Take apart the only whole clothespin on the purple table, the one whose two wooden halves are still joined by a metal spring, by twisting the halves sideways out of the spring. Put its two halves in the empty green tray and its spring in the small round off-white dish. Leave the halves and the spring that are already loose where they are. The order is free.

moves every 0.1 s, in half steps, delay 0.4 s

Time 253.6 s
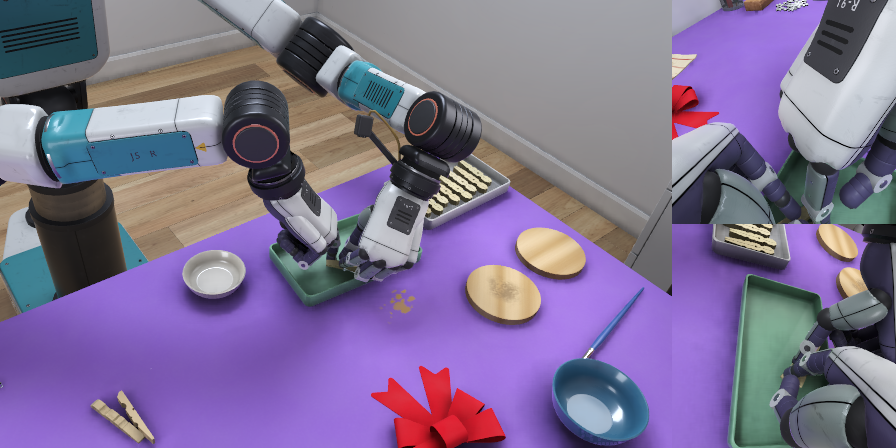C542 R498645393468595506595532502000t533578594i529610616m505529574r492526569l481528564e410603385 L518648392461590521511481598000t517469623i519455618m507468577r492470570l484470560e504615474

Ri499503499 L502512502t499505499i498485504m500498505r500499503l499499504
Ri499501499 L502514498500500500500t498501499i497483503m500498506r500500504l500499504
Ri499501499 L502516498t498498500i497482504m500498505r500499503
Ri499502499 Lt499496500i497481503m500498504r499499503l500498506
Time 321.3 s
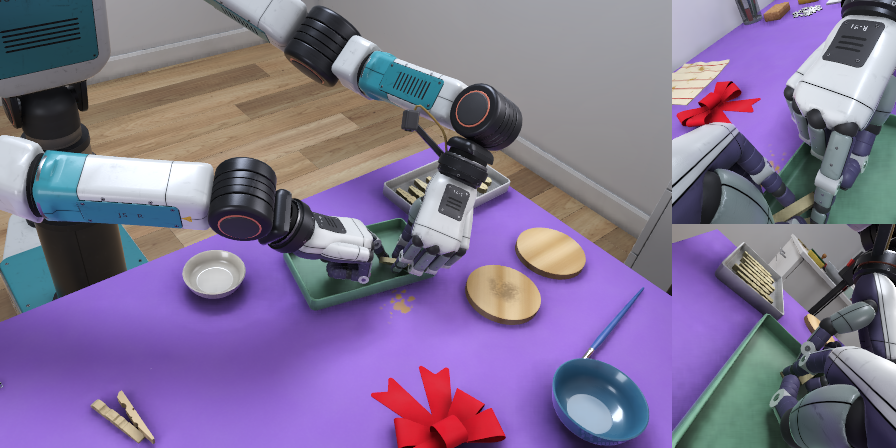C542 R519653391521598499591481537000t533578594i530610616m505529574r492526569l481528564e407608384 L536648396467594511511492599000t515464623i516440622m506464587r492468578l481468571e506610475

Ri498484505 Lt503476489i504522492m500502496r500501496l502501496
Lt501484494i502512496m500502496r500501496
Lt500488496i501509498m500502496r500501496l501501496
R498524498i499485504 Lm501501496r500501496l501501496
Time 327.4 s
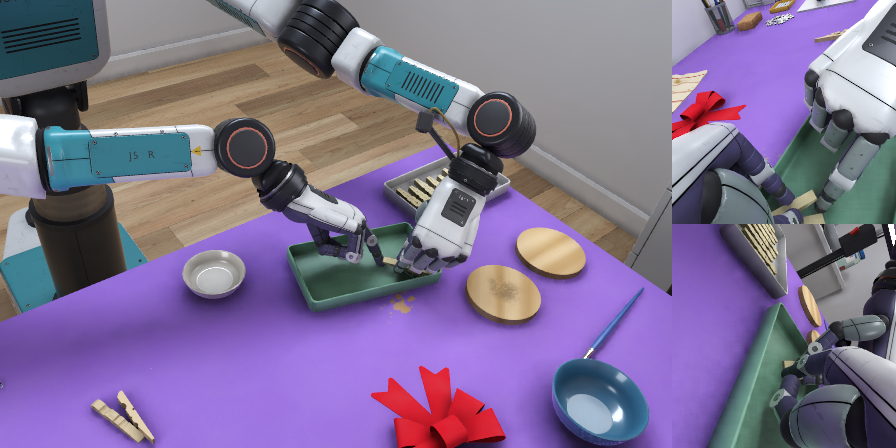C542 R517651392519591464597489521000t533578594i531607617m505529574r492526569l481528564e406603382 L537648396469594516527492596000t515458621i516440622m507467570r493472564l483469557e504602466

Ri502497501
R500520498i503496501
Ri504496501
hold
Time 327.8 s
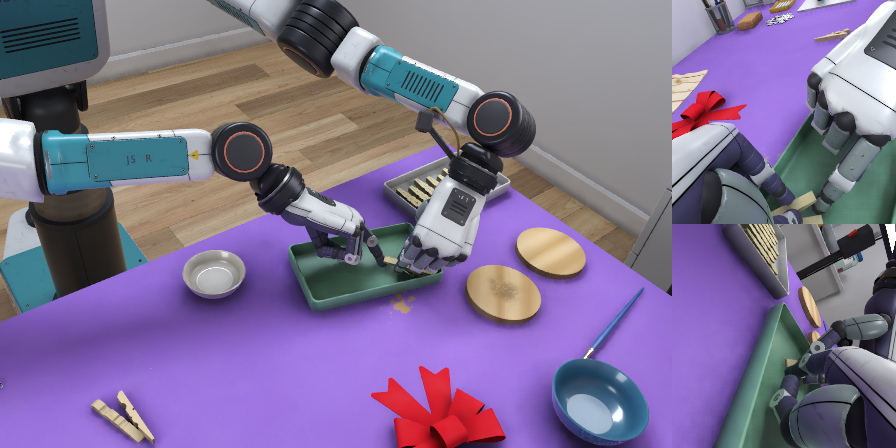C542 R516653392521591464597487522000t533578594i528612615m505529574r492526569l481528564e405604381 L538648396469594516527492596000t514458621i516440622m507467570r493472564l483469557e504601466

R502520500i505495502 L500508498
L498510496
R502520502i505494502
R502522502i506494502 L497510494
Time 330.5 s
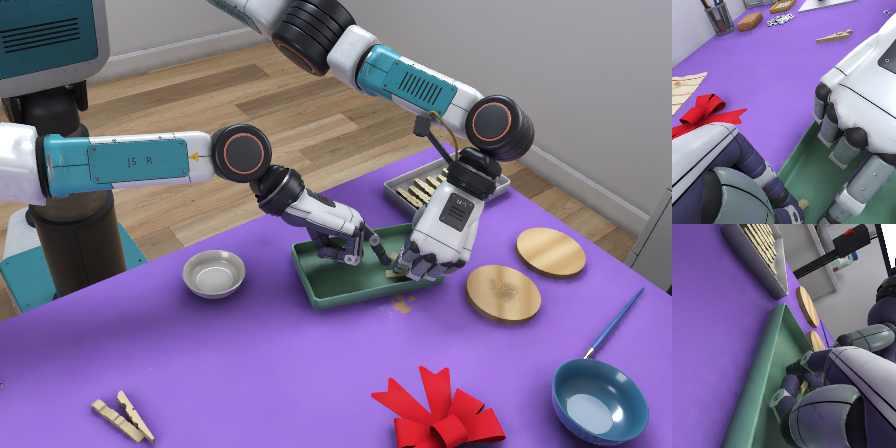C542 R517653393522591464597485520000t533578594i529614614m505529574r492526569l481528564e405606382 L537648393469594516527492596000t516456623i517448620m507466573r492470568l483469561e502599462

R480494498i501491503
R486498497i499493503
Ri498496501
Ri497496501 Lt496490495
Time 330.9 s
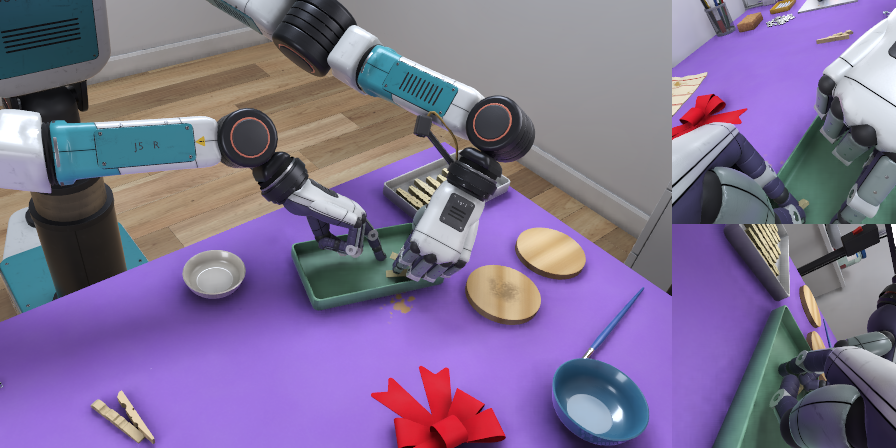C542 R516650393517590459597490520000t533578594i537609616m505529574r492526569l481528564e407602382 L537648393469594516527492596000t517456623i518449620m506466576r491470572l482469565e502599462

Ri496497501
R498502498500498500500i497499501 Lt497492497m500499503
R491494489502490498500i497502500 L500510502t499497500i500501500m500500501l501500500
R484486482504480496500i497501500 L500506502t500500501i500499500m501500500r500500499l500500499
R478484478507474495500i497506498 L500504502t500501500m500501500r500500501l500500501
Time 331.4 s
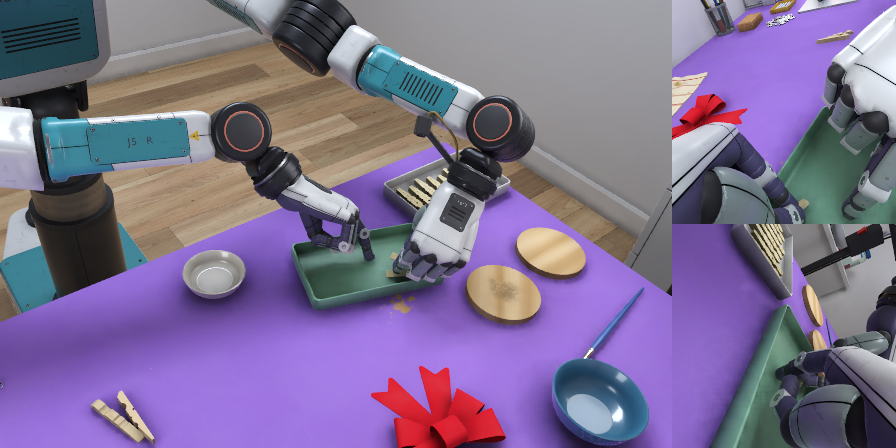C542 R514650393516590459597492521000t533578594i536603617m505529574r492526569l481528564e405601381 L537648393469594516527492596000t517456623i518449620m506466576r491470573l482469565e502599462

R476490478507472493500i497506498 L498500502i500498500r500500501l500500501
R476494476507472493500 Lt499500499m500500501r500500501l500500501
R478496478507474493500i499503499 Lt499502499i499496501r500500499
R487498487504484496500 Lt499506499i499492502m500499503r500500501l500499501
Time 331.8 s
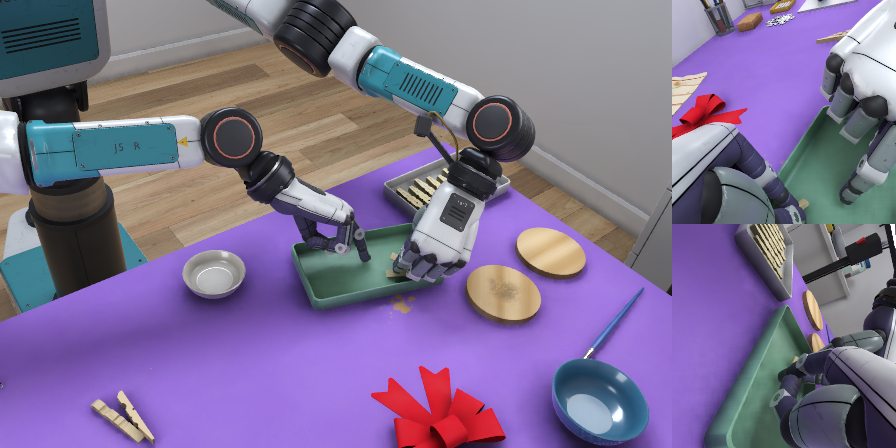C542 R512649391519590460596491526000t533578594i532603618m505529574r492526569l481528564e401600377 L537648393469594516527492596000t517457623i518449620m506466575r491470573l482469565e502599462

R496500496 Lt498508499i498491502m500499507r500499502l501499502
Lt498510500i498490502m500498508r500499503
Lm500498507r500499503l501499502
R498500500 Lt499505500m500498505l500499502
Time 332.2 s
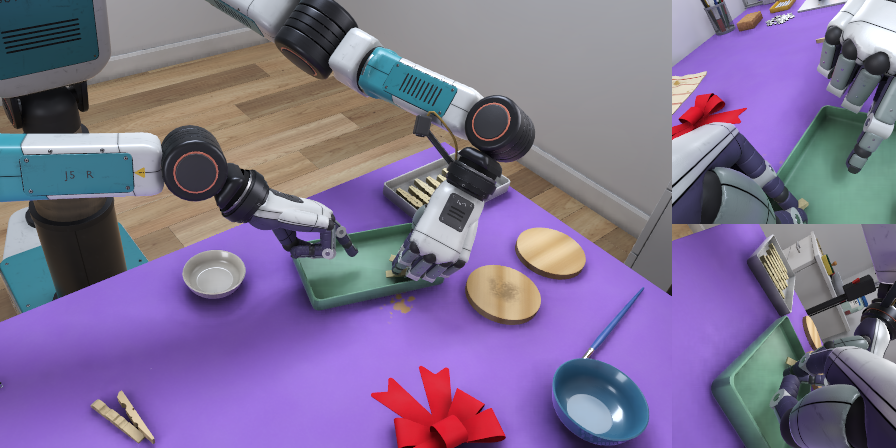C542 R508647387531590470588485545000t533578594i529609616m505529574r492526569l481528564e392599372 L537648393469594517527492596000t518459623i518447620m506467575r491470574l482469566e503600463

Ll500499502
Lm500500502r500500501
Lm500500501
Ll500500501
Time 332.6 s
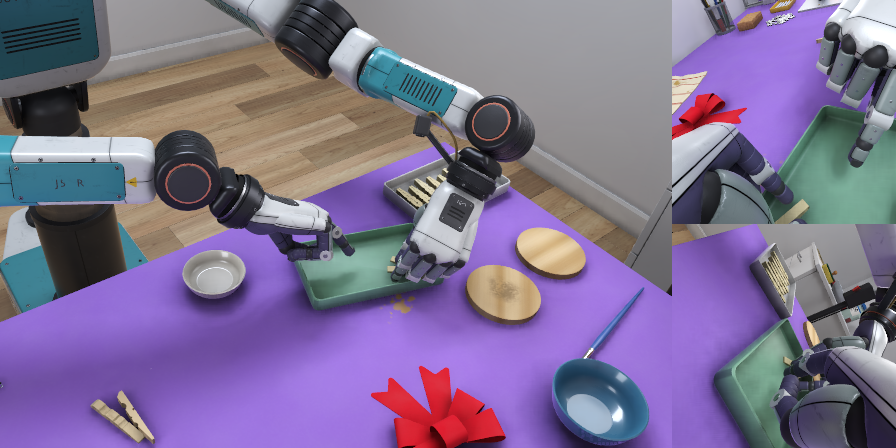C542 R507647386533590473586483549000t533578594i529610616m505529574r492526569l481528564e391598371 L537648394469594517527492596002t516467622i516437622m506465582r492469576l482468567e503600463

L500500500500498500500
L502502502500490500500l500500501
L501506506500484500500
L501508510500482500500
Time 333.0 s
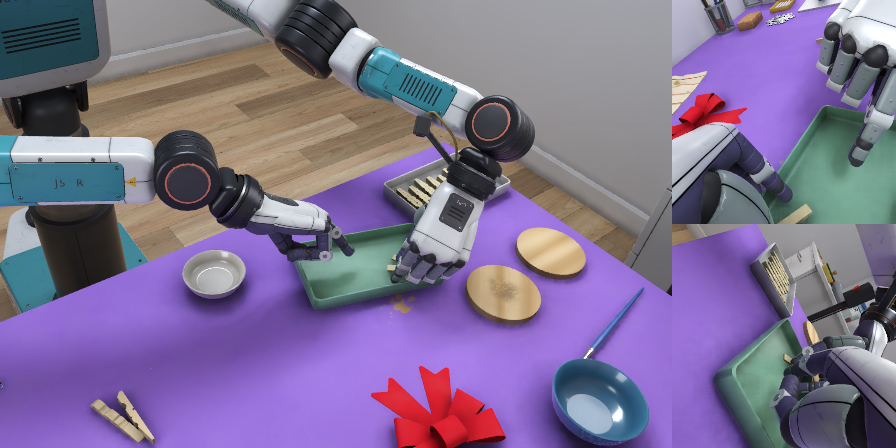C542 R507647386533590473586484549000t533578594i529610616m505529574r492526569l481528564e391598371 L537648394469594517527492596007t515471622i515434623m506464586r492469578l482467569e503600463

L499506508500484500500e512526539
hold
hold
Li500501500
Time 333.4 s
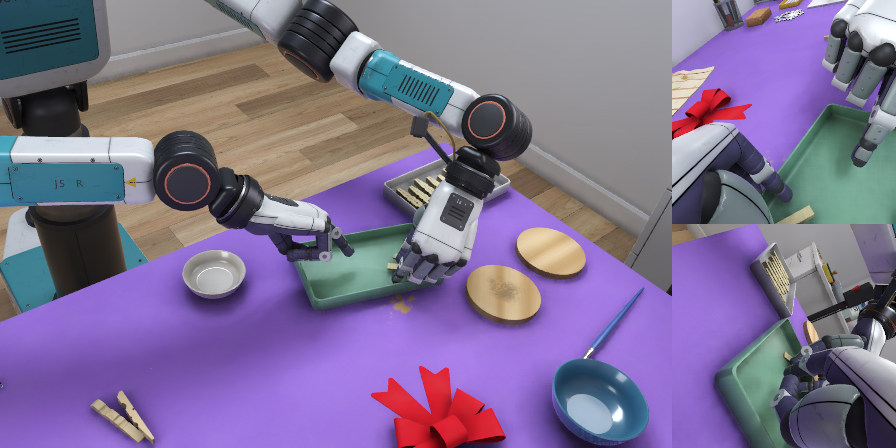C542 R507647386533590473586484549000t533578594i529610616m505529574r492526569l481528564e391598371 L537649394468594515521492598007t515471622i515434623m506464586r492469578l482468570e504605468

hold
hold
hold
hold
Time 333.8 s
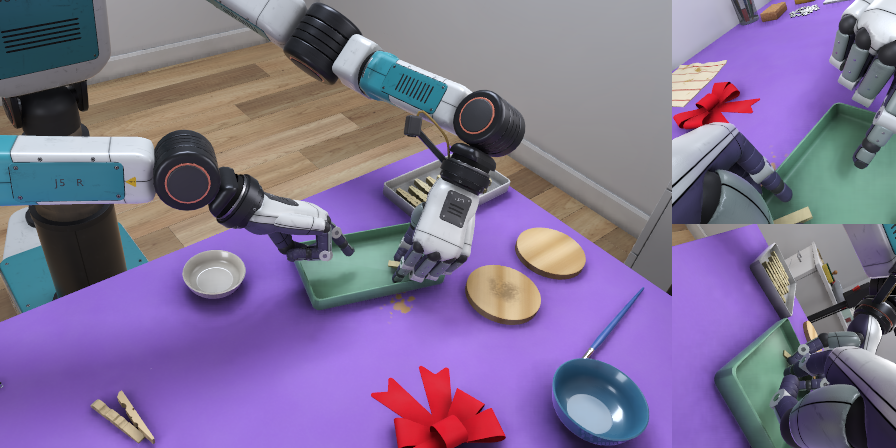C542 R507647386533590473586484549000t533578594i529610616m505529574r492526569l481528564e391598371 L537649395467594512514492599007t515471622i515434623m506464586r492469578l482468570e506608473

Lt500498500i500502500
Lt500494500i501505499
hold
Lt500495500
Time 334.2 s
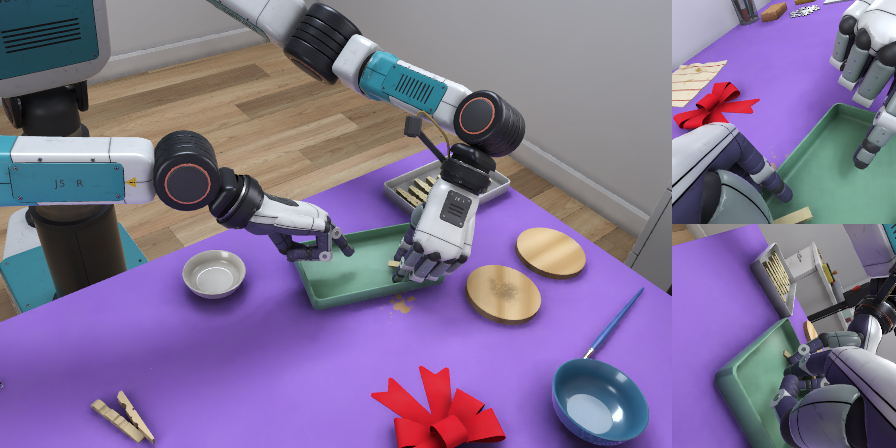C542 R507647386533590473586484549000t533578594i529610616m505529574r492526569l481528564e391598371 L537649394467594512514492599007t515471622i515434623m506464586r492469578l482468570e506608473

Lt499500500i499498501
Li499496501
Li499497501
Li500501500
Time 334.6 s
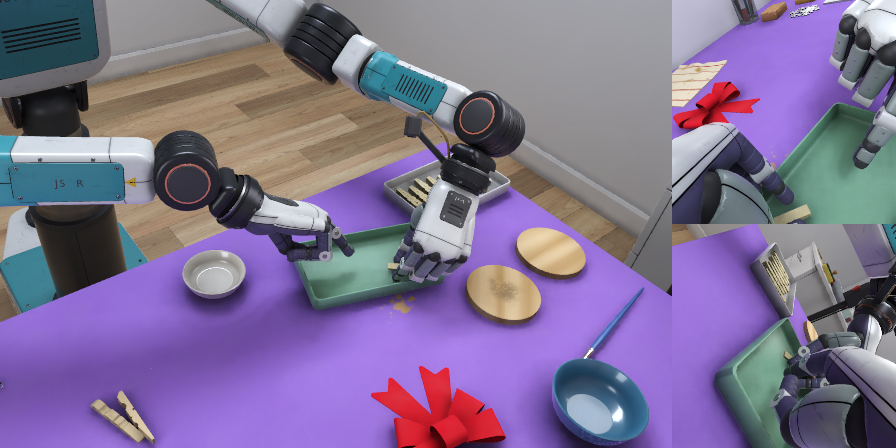C542 R507647386533590473586484549000t533578594i529610616m505529574r492526569l481528564e391598371 L537649395467594512514492599001t516467622i516438622m506464586r492469578l482468570e506608473

Li501504500
hold
Li501505499
Lt500501500i501505499
hold
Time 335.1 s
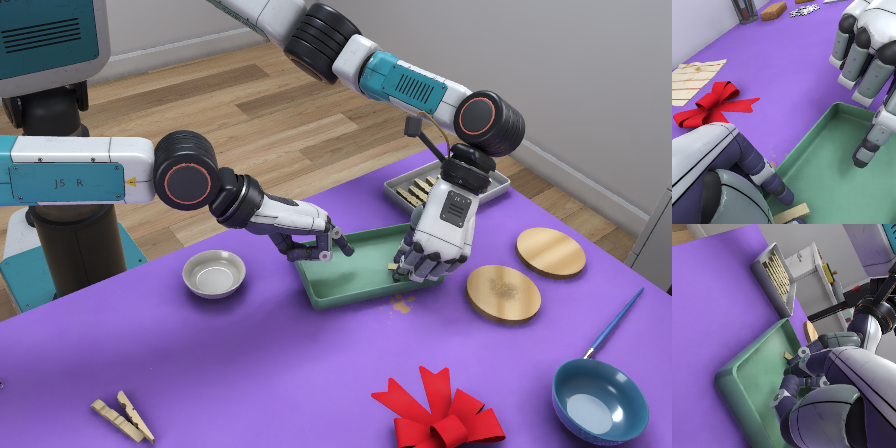C542 R507647386533590472586484549000t533578594i529610616m505529574r492526569l481528564e391598371 L537649395467594512514492599000t515466622i516438622m506464586r492469578l482468570e506608473

Li500501500
Lt500494498i500503499r500500499
Lt501490497i501507498m500501496r500501496l501501498
Lt501487495i502511496m500502496l502501496
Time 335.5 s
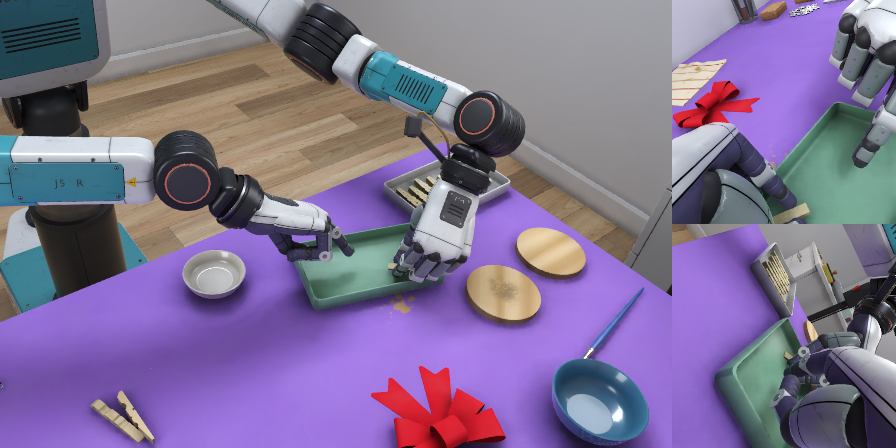C542 R507647386533590472586484549000t533578594i529610616m505529574r492526569l481528564e391598371 L537649395467594512514492599000t515466622i517443621m506464586r492469578l482468570e506608473

Lt501488496m500502496r500501496
Lt500490497i501509497m500502496r500501496l502500496
Lt500491498i500508498m500502496r500501496l501501496
Lt500490497i500509497m500501496r500501496l501501496
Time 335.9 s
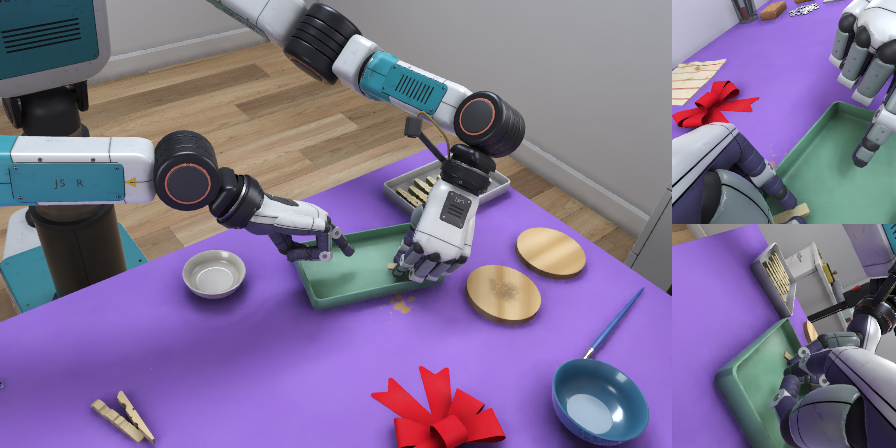C542 R507647386533590472586484549000t533578594i529610616m505529574r492526569l481528564e391598371 L537649395467594513514492599000t516465622i517444621m506464585r492469577l482468569e506608473

Lt501489496i502511496m500501496r500501496l501501496
Lm500501496r500501496l501500496
L498500500500498500500i502510497m500501496r500501496
L494500499500494500500t500490496i501509497m500501496r500501496l500500498
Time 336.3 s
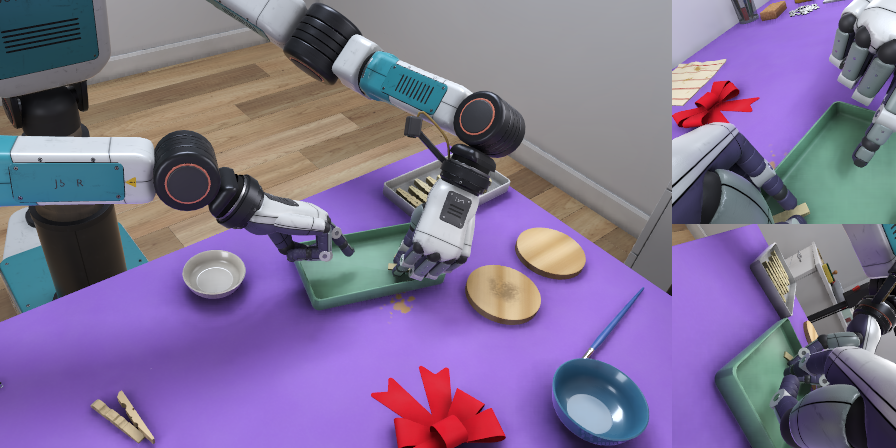C542 R507647386533590472586484549000t533578594i529610616m505529574r492526569l481528564e391598371 L537649395467594512514492599000t516464622i517444621m506467580r492470573l483469564e505608473

L488502499500488500500m500500496r500500496l500500498
L480502498500482500500t501492498l500499499
L472502499500476500500t501491498i501506498m500499498r500500497
L470502499500472500500t502491498r500499498
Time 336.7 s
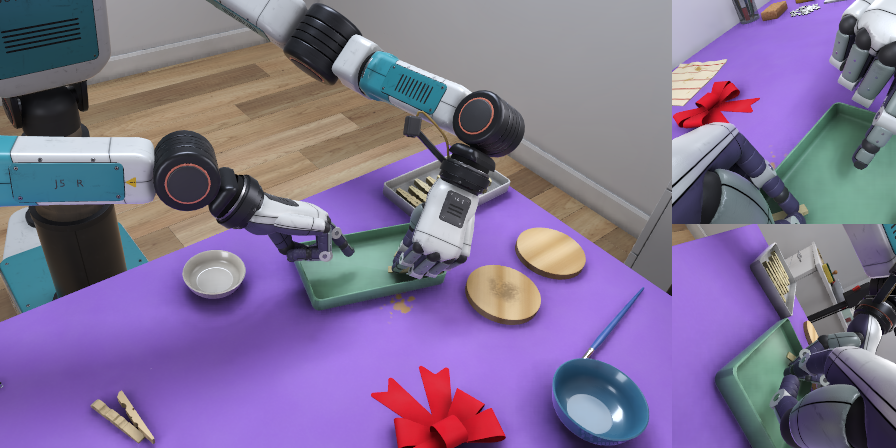C542 R507647386533590473586484549000t533578594i529610616m505529574r492526569l481528564e391598371 L537649395467594512512492599000t516462621i518449620m506468575r492472568l484470559e506608473

L470502499500472500500i501505498r500499498
L468502497500472502500l500500501
L468502497498472502500
L472502497498478500500
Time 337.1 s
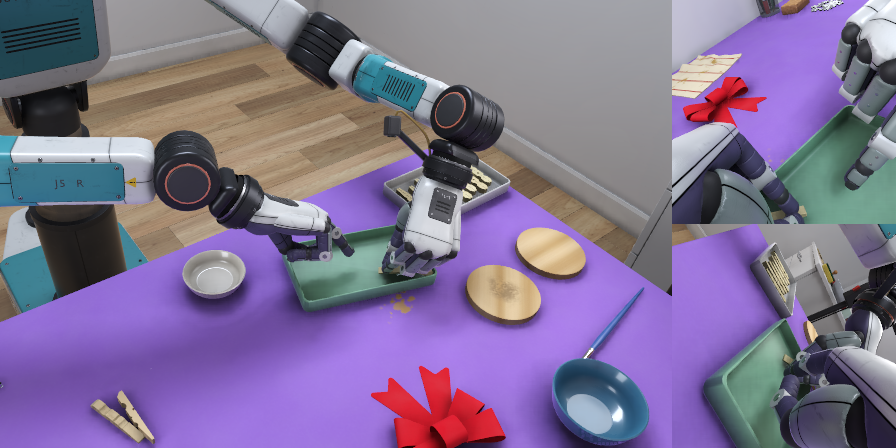C542 R507647386533590473586484549000t533578594i529610616m505529574r492526569l481528564e391598371 L532649394466594507497492600000t514461621i518450619m507468571r492472565l483469557e506614480

L480502500500484500500t503492498m500500501l501500502
L488502499500490502500
hold
hold
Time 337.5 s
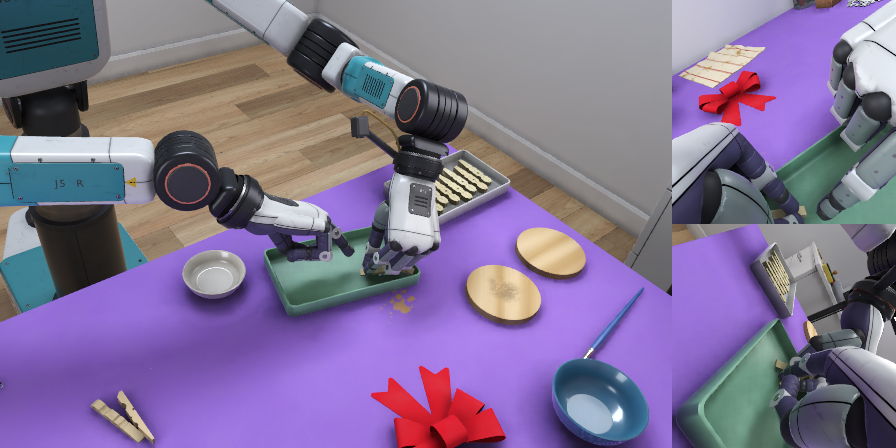C542 R507647386533590473586484549000t533578594i529610616m505529574r492526569l481528564e391598371 L527649393465594500479492598000t514461621i518449620m507467571r492471565l483469557e506620489

L500492502502500500500t502493498i501504499
L504482502502502498500t500497499i500502499r500500499l500500501
L512476501501508494500t500501500i499500500r500500499l500500499
L520478502499516490500i500499500r500500499l501500500
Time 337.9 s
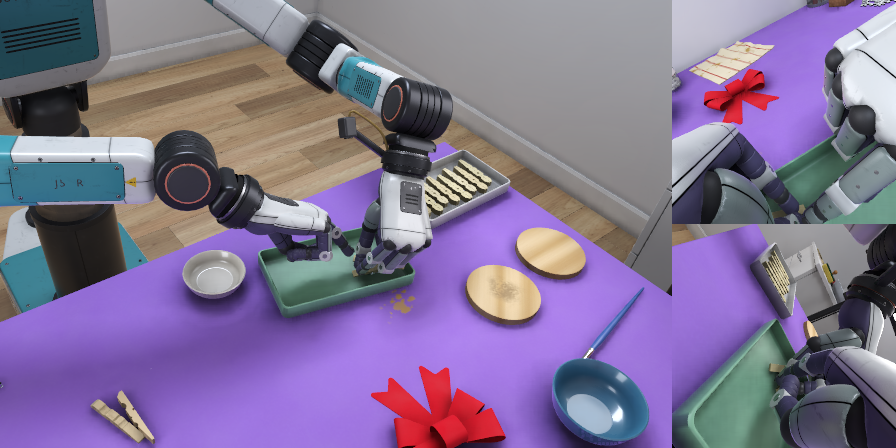C542 R507647386533590473586484549000t533578594i529610616m505529574r492526569l481528564e391598371 L524649393465594497471493596000t515461622i518449620m507467572r492471565l483469558e506622492

L524488504499520488500t500501500r499500500l501500500
L527496509501520488500t500501500r500500501l500500501
L527500511501518488500t500504500i499494502m500499506r500500504l500500506
L523500510499518488500t500507500i498490502m500498509r500501506l500500505
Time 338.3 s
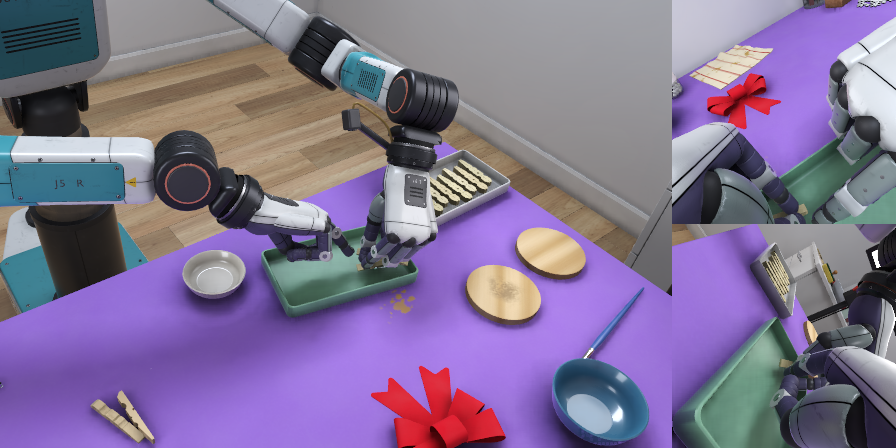C542 R507647386533590472586484549000t533578594i529610616m505529574r492526569l481528564e391598371 L526646393468595499475493597000t515462622i517449620m507467572r493471565l483469557e507620491

L513500507t500509500i498489502m500498509r499498509l500499509
L506500503500504498500t500506500m500498508r499498507l499499505
Lt500502500m500498506l499499505
Lm500499505r500499503
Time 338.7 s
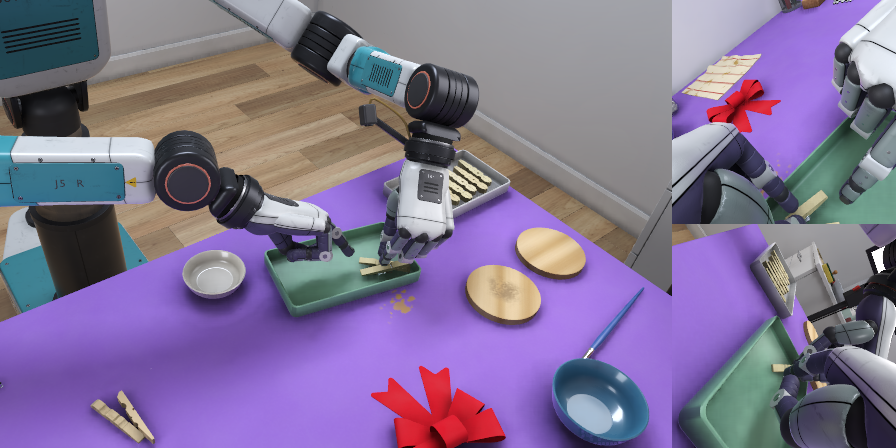C542 R507647386533590472586484549000t533578594i529610616m505529574r492526569l481528564e391598371 L532645395477597503489494599000t515464622i517445621m507467575r493471568l483469560e508617488

L498498502t500498500l500499504
hold
L504502502497494492500m500499500
L514508505494486481500
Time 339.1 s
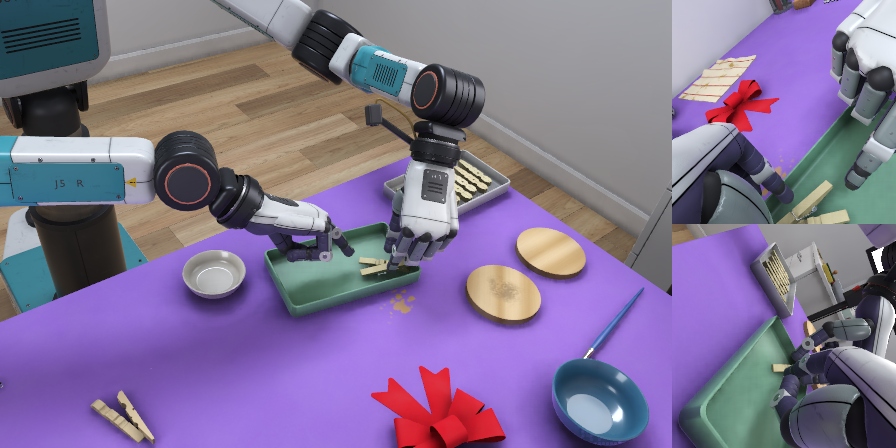C542 R507647386533590473586484549000t533578594i529610616m505529574r492526569l481528564e391598371 L534645396479598504493494600006t515471622i516436623m507464585r492469576l482468567e508616488

L513512507494488481500l500500501
L506514505495494489500
L500514502
L500510500
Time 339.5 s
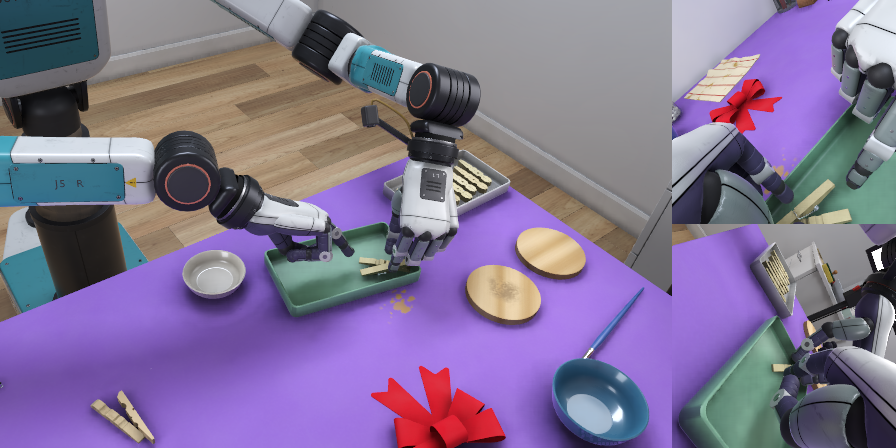C542 R507647386533590473586484549000t533578594i529610616m505529574r492526569l481528564e391598371 L534646396483599502489496599004t515469622i516436623m506464587r492469578l482467570e508617489

L500508500
hold
hold
hold
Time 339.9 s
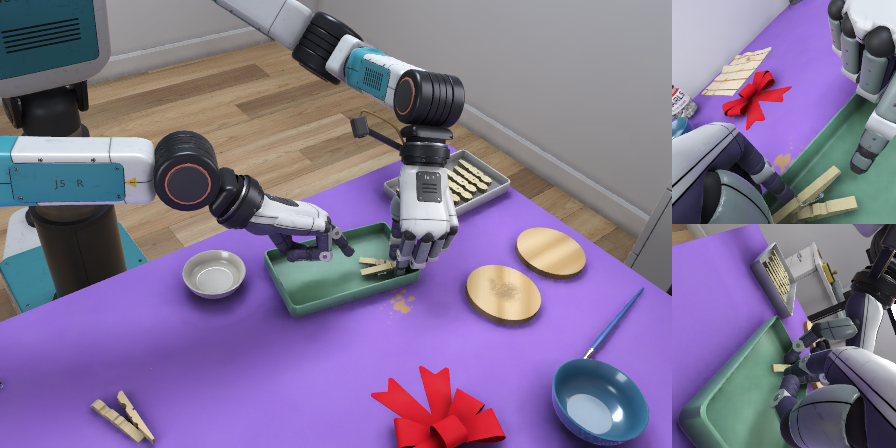C542 R507647386533590473586484549000t533578594i529610616m505529574r492526569l481528564e391598371 L536649397490599498485500599005t515469622i516436623m506463586r492469578l482468570e508619494

hold
hold
hold
Lt500501500
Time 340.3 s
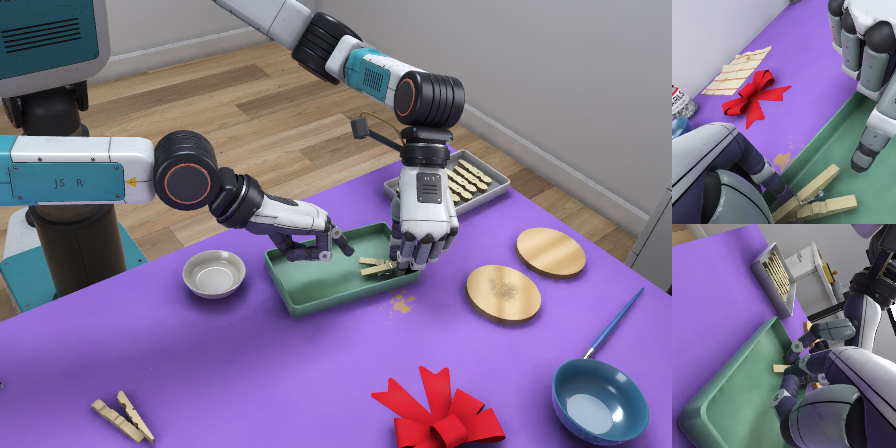C542 R507647386533590472586484549000t533578594i529610616m505529574r492526569l481528564e391598371 L536649397490599498485500599005t515469622i516436623m506463586r492469578l482468570e508619494

hold
hold
L498502500t500497500i500502500
Lt500495500i501505499
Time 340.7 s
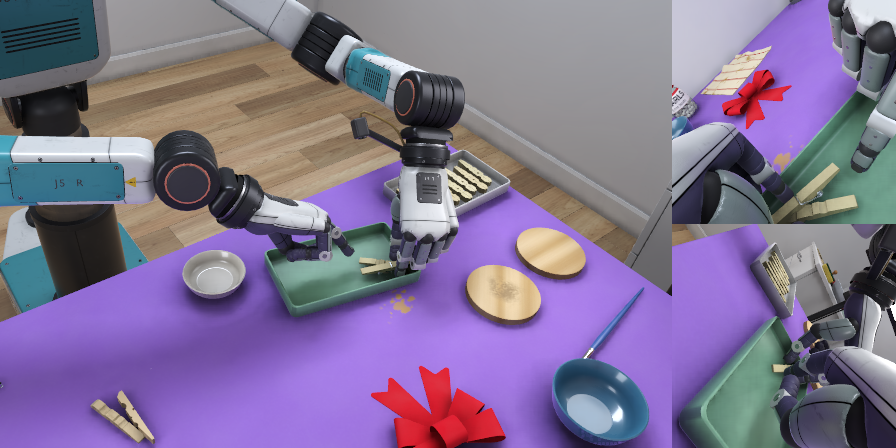C542 R507647386533590472586484549000t533578594i529610616m505529574r492526569l481528564e391598371 L536649397490599498485500599005t515469622i516436623m506463586r492469578l482468570e508619494

hold
Lt500495500i500504499
Lt500496500i499497501
Lt500499499i499494501
Lt501494498i500499500m500501498r500501498l501500499
Lt501488496i501509498m500502496r500501496l501501496
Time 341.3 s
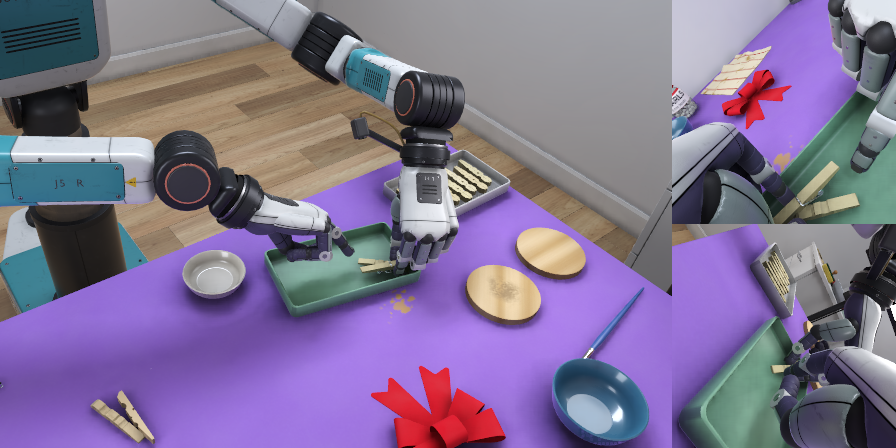C542 R507647386533590472586484549000t533578594i529610616m505529574r492526569l481528564e391598371 L536649396490599498485500599000t515466622i517440622m506463586r492469578l482468570e508619494

Lt501487496i502512497m500502496l502501496
Lm500502496r500501496l502501496
L498498500t501490496i502510497m500502496r500501496l502500496
L500496502m500502496r500501496l501501496
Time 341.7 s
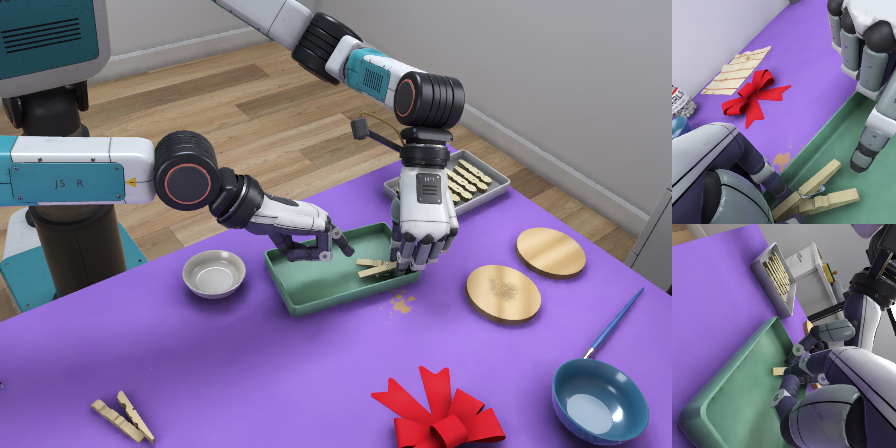C542 R507647386533590473586484549000t533578594i529610616m505529574r492526569l481528564e391598371 L536649396490599498485500599000t516462621i516438622m507464585r492469577l482468570e508620494

L500496502m500501496r500501496l501501496
Lm500501496r500501496l500501496
Lm500501496r500501496
Lm500501496r500501496l500500498
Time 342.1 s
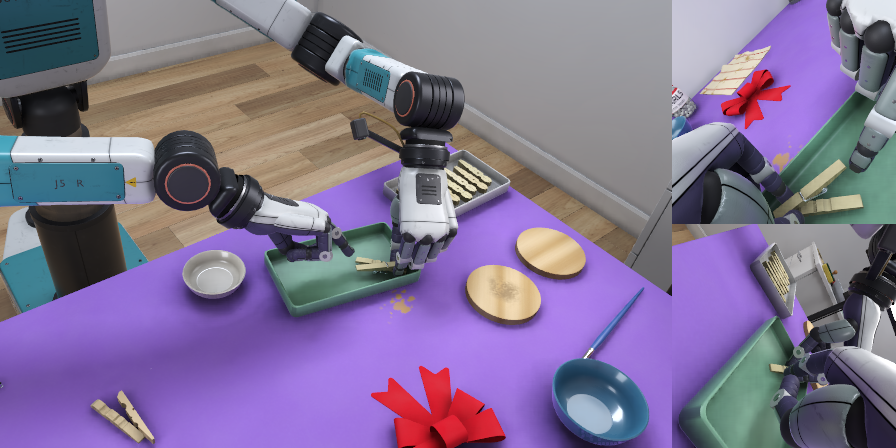C542 R507647386533590473586484549000t533578594i529610616m505529574r492526569l481528564e391598371 L536649396490599498485500599000t516460621i517440622m506466581r492470573l483469564e508620494

Lm500501496r500500496l501499498
Lm501501496
Li501510498m501501496r500500497l500499499
hold
L498498500m500500497r499500497
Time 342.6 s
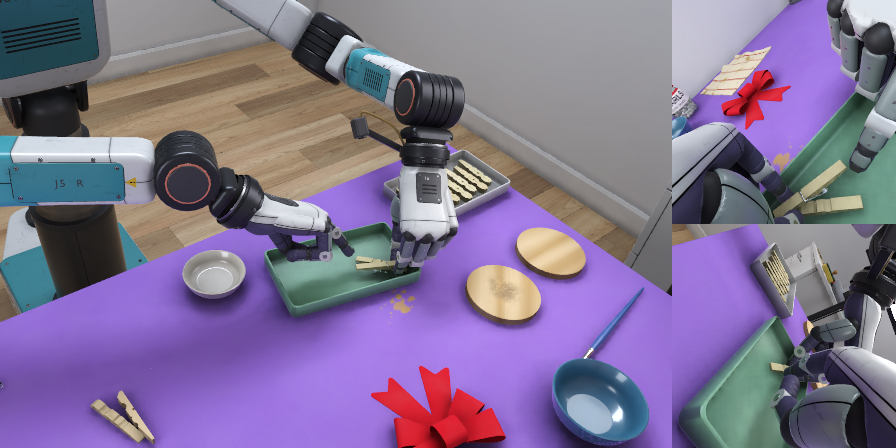C542 R507647386533590473586484549000t533578594i529610616m505529574r492526569l481528564e391598371 L536649397490599498485500599000t516459621i517440622m506467577r492472568l483470559e508619494

Lt502488496i502512497
hold
hold
Lt502486495
